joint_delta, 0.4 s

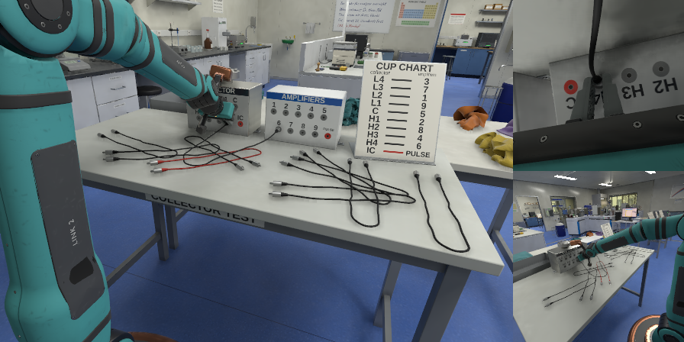R joints -3 -1 116 -21 12 23, 795 23 54, 80 -3 -60, 4 100 0, 12. Camera -182 -386 364, 86 26 -43, 30 -95 3

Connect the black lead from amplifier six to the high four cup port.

R500500500501500499512
